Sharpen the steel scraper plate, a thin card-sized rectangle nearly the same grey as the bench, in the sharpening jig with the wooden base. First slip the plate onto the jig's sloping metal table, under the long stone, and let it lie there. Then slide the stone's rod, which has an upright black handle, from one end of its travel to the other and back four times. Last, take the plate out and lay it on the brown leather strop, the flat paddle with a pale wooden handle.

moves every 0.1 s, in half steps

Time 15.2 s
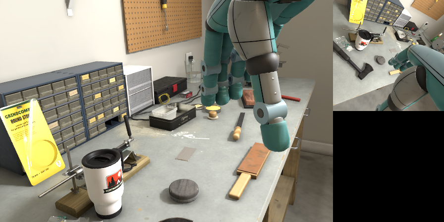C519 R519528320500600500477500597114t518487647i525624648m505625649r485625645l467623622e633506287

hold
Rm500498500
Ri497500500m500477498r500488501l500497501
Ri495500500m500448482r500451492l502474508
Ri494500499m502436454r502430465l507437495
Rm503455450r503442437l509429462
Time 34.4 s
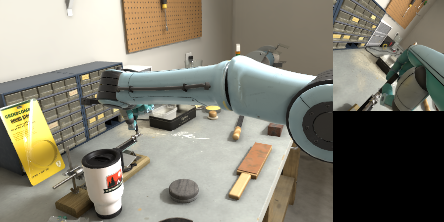C519 R472580453505592540513460591002t521540628i522566630m508553578r488550570l475549563e556536335

R456500421
R472502456t501505498i501495498m500500499r500501499l500500499
R498500498t501506497i501494497m500500498r500501498
R521500538t500504498i500496498
R546500575i500497498m499500500r500499500
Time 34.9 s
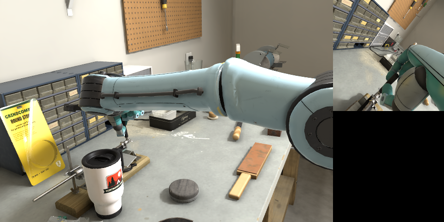C519 R466580443505592540513460591002t521540628i522566630m508553577r488551569l474549562e554536332

R560500600m500500502l501500501
R567498609r500500501
R562498603r500500501
R548498578i501496498
R528500544t501505498m500500499
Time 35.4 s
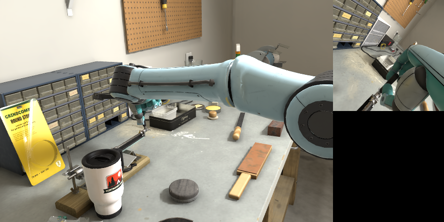C519 R479581464505592539513461591002t521540628i522566630m508553579r488550570l475549563e558538341

R500498502i501495498m500500498r500501498l500501499
R477498462t501503499i500497499
R456498425m500500501r499500500l501500500
R442498398l500499501
R435500391m500500502
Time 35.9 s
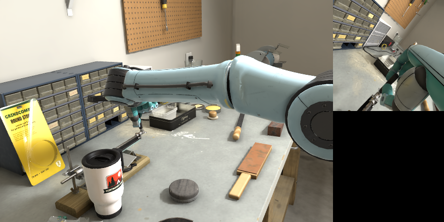C519 R474580456505592540513460591002t521540628i522566631m508553578r488550569l475549563e557537337

R440498396i501496498r500500501
R454498421t501505498
R474498454i501495497m500500499r500500499l501500499
R500500498
R523500538t500504498i500496498
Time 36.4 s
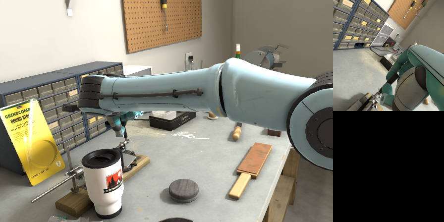C519 R465580441505592540513460591002t521540628i522566631m508553578r488550569l474548563e554536331

R544500575l500500501
R560500600m500500501r500500501
R565500609i501496498
R562498603t501505498m500501500l501500500
R546498577i501495497m500501498r500501498l501501499
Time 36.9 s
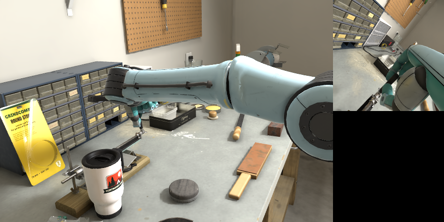C519 R476581458505592539513460591002t521540628i522566631m508552579r488550570l474548563e557538340

R528498544t501506498i501494497m500501497l500501498
R502498502t501507497r500501497
R479498462t501506497
R456498425t501504498i501496498
R440498398i501497498m500499501r500500501l501500501
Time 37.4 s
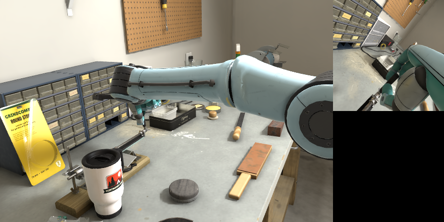C519 R477580460505592539513460591002t521540628i522566631m508554576r488551567l474549561e558537339

R435500391m500499502r500499502l501499502e478482450
R440498396i500497498m500499503r500499502
R456500421i500496498
R474500454t500505498
R500498498t501504498
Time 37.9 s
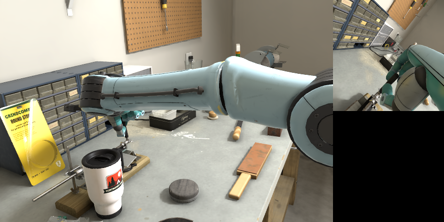C519 R466580441505591540513460591002t521540628i522566631m508552578r488550569l474548563e554535331

R521498538t501503499i501497498
R544498575
R560500600r500500501
R567500609m500500501l501500501
R562500603
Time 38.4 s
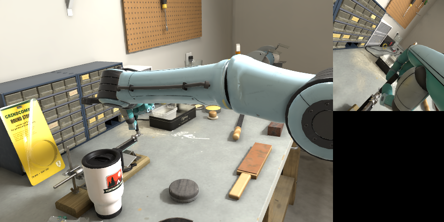C519 R474581456505592539513460591002t521540628i522566630m508552579r488550570l474548563e557536337

R546498577t500504498i500496498
R528498544t500505498m500500499r500500499l500500499
R502498502t501506498i501495498m500501498r500501498l500501498
R479500462t501505498i501496498m500501497r500501497
R456498425t501504498i501497498m500500499r500500499
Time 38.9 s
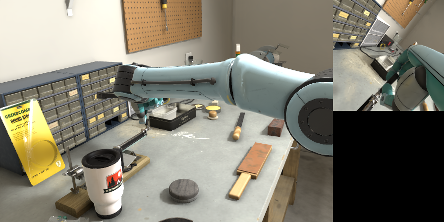C519 R479580463505592539513460591002t521540628i522566630m508553577r488551569l474549562e558537341

R440500398m500500501r500499501l500500501
R435498391
R440498396m500500502l501499502
R454500421i500496498
R474500454t500505498i500495498m500500499l501500500
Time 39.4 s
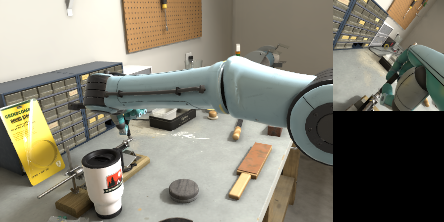C519 R466580443505591540513460591002t521540628i522566630m508553579r488550570l475548564e554535331

R495498492t500504498i500496498m500500499
R514498523
R519500533m500500501
R514500523
Rt501505498i501495498m500500499r500501499l500500499
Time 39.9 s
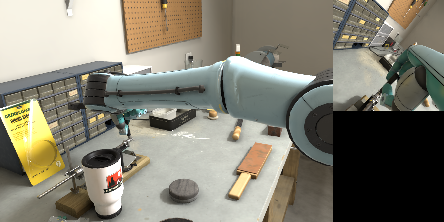C519 R467580445505592540513460591002t521540628i522566630m508553578r488550570l475549563e554535332

Rm500500498r500501498
Rl500501498
Rm500500498
Ri501497498
Rt500504498i500497498m500500501r499500501l501499501
Rm500500502l501499502
R502498502m500500503r500499502
Ri501496498
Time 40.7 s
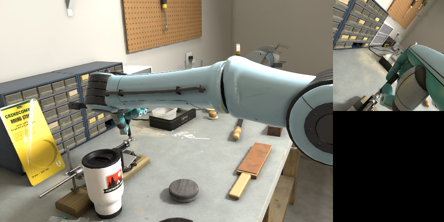C519 R468580445505592540513460591002t521540628i522566630m508553578r488550569l475549563e555535332

Rt501505498m499500500r500500499
Ri501495498m500500498l500501499
Rr500501498
Rt500504498i500497498m500500499
Rt500503499i500498499m500500501r500500501
Rt500501500i500499500m500500501r500500501
Rt500499500i501500500
Ri500501500
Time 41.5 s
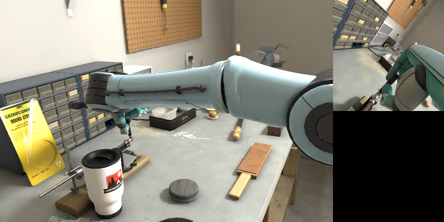C519 R468580445505592540513460591003t521539629i522566631m508553577r488550569l474549562e555535332

hold
Rt500499500i499501500
Rt500497500i500503500m500500499
Rt500494500i499508499m500500503r500499502l500499502
Rt500495500i499508499r500498505l500498504
Rt500498500m500499504r500498505l500499503
R504500500m500500504r500499506l501498504
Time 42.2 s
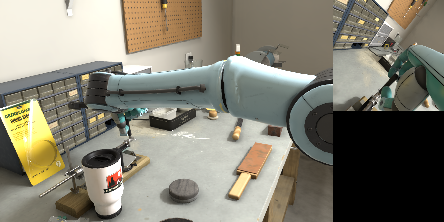C519 R468580445505592540513460591013t521533628i521575630m508552581r488548574l474548566e555535332

R518500497498506500500t500497500i500505500m499500507r500499503l501498504
R533502491496512500500t499494500i499508500m499500507r500500503
R546506478492522501500t499490501i499510499r500500502l500500502
R545512460488528501500t499492501i499508499
R517524434486536501500t499496500l500501501
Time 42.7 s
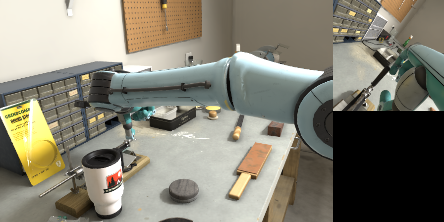C519 R474581443508593537520463590025t520525629i520585630m507552588r488548578l475546570e557533331

R483534413486538501500
R459544411486538499500t500500499
R454550421486536499500
R464552449488528499500
R474546472490522499500
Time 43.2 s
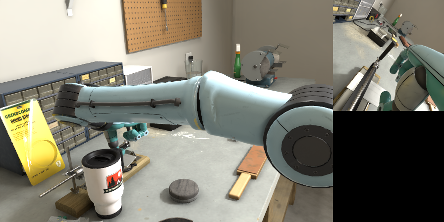C519 R470589426514596525545471585029t519523628i520588629m507552589r488548578l474547571e545541330

R485532489
hold
hold
R500500500
hold
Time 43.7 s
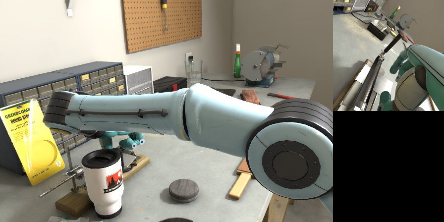C519 R467594424516597520550474582029t519523628i520588629m507552589r488548578l474547571e541545331

hold
R500510500
R498522500
R498528502
R500526502
R502518502
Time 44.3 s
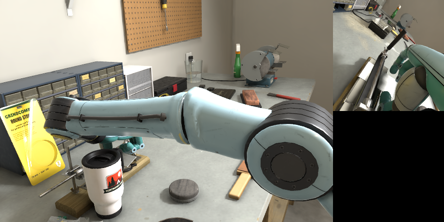C519 R467598424516597520550474582029t519523628i520588629m507552589r488548578l474547571e541546332

hold
hold
Rt500501500i500499500
Rt500504500i500495500
Rt500504500
Rt501505500i501495500
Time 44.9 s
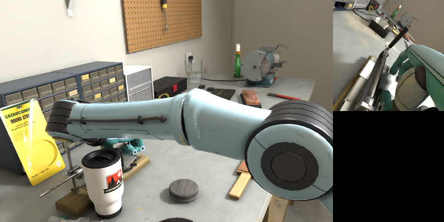C519 R467599424516597520550474582024t519526628i520584629m507552589r488548578l474547571e541546332

Ri501495500
Rt500502499i500497499m500500499
Rt500502499m500500498r500500498l501500499
Rt500504499i501496499m501500497r500500497l501500498
Rm501500497
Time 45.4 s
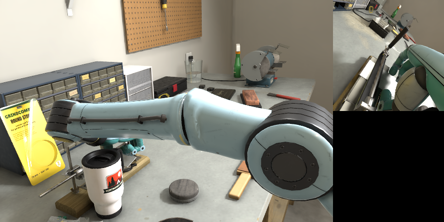C519 R467599424516597520550474582022t520528628i520583629m507552587r489548577l475547570e541546332

Ri501495499r500501498l500500498
hold
hold
R498498496490492505500
R495496492479484508500
R498492494469476508500
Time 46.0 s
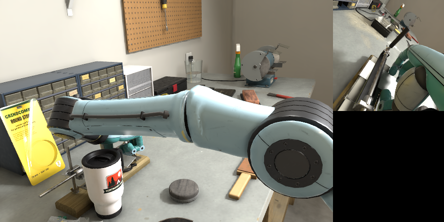C519 R467599423514598516548479585022t520528628i520583630m508552585r489549575l475547568e542545332

R502490500466470507500
R510490505466466505500
R521490508470464502500
R532490503478464498500
R548490496486466495500
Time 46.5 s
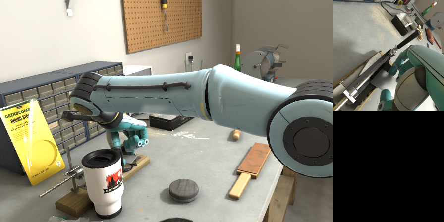C519 R469598423510599496526501597022t520527628i520583630m508552585r489549575l475547568e550539334

R559492483494470494500
R570490474498474496500
R580488470500480496500
R590484471502482498500
R601486484502478500500
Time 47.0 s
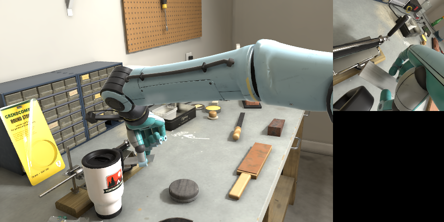C519 R484596418515599496507503600022t520528628i520583630m508552585r489549575l475547568e566526326

R612488499502470502500
R618494519500462504500
R619500529498458504500
R619502535498456506500
R619504539500456506500
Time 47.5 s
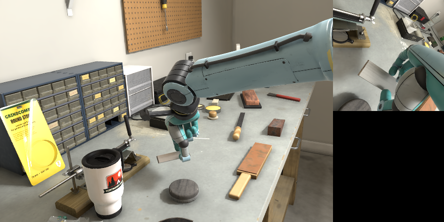C519 R509595421513599499479503598022t520528628i520583630m508552585r489549575l475547568e588516318

R620502541500456506500
R620502541500456506500
R620502541500456506500
R620502541500456506500
R620502541500456506500
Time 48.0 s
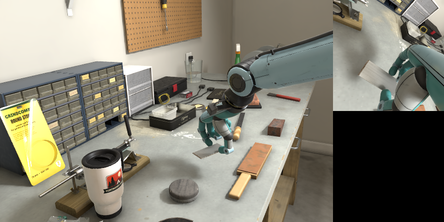C519 R535596430508600503448502585022t520528628i520583630m508552585r489549575l475547568e604511314

R618502541500456506500
R616504541500456506500
R611508539498456506500
R597512534498460506500
R578518528500464506500
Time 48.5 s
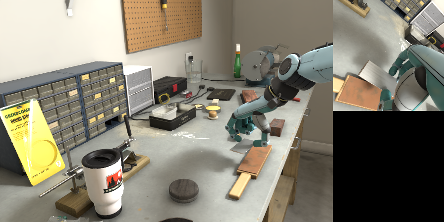C519 R559597438503600504424499565022t520528628i520583630m508552585r489549575l475547568e611512318

R552524518500470504500
R527530510500478502500
R510524503
R502514502
R502504500500498500500
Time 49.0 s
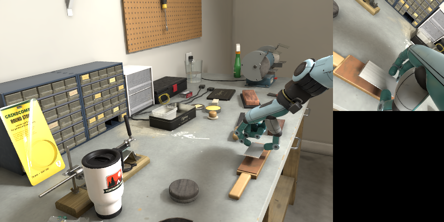C519 R565602440500600505415498553022t520528628i520583630m508552585r489549575l475547568e613514323

hold
hold
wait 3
R498500498
hold
hold
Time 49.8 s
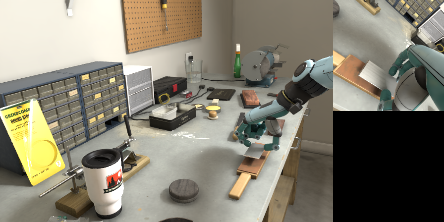C519 R565603440500600505415498552022t520528628i520583630m508552585r489549575l475547568e613514323

hold
R500508500
R500518502
R500526502498500500500
R500528502
R500524500
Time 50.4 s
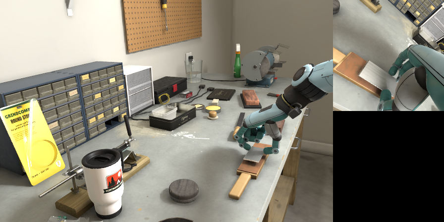C519 R565606440500600504415498552022t520528628i520583630m508552585r489549575l475547568e613515324

R500518500
R500510500
hold
hold
Rt500503499i500497498m500500499
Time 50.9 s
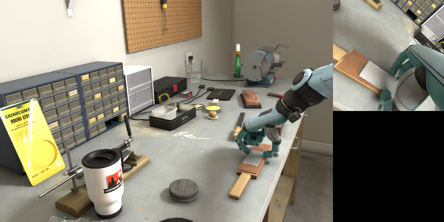C519 R565609440500600504415498552022t520527628i520583630m508552585r489549575l475547568e612515325

Rt500501500i500499500m500500499
Rt500499500i500501500m500500501
Rm500500501
Rt500498500i500501500
Ri500502500
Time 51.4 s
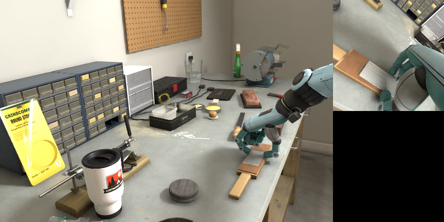C519 R565609440500600504415498552024t520526628i520583630m508552585r489549575l475547568e612515325

Rt500496500i500504500
Rt499495501i499507500m500500501r500500501l500500501
Rt499495501i499506500m500500502r500500502l500500502
Ri499503500m500500502
R500498500i500499500m499500502r500500502l500500502
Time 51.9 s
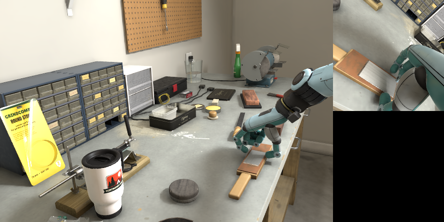C519 R565609440500600504415498552033t519521629i519590629m508552587r489549577l475547570e612515325

R500486500t499500500r500499502
R500468500t500502499
R500444500
R500426500
R500410500
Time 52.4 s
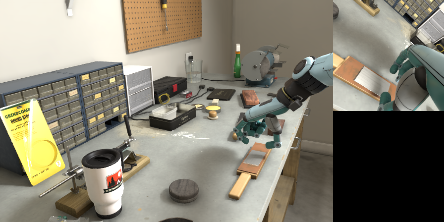C519 R565599440500600504415498552030t519522628i519589629m507552588r489548579l474547571e613514323

R500406500
R500416500
R500434500
R500460500
R500480500
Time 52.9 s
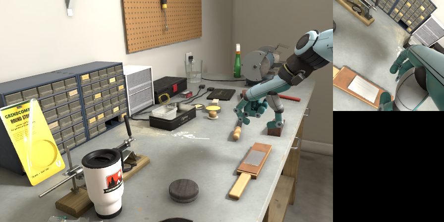C519 R565584440500600504415498552030t519522628i519589629m507552588r489548579l474547571e613512320

hold
hold
hold
hold
hold
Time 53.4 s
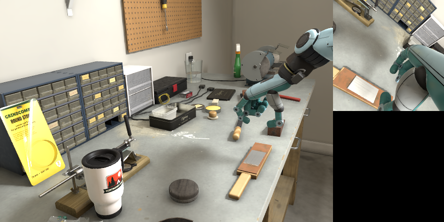C519 R565584440500600504415498552030t519522628i519589629m507552588r489548579l474547571e613512320

hold
hold
hold
hold
hold
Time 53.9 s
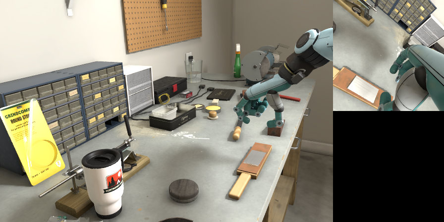C519 R565584440500600504415498552030t519522628i519589629m507552588r489548579l474547571e613512320

done
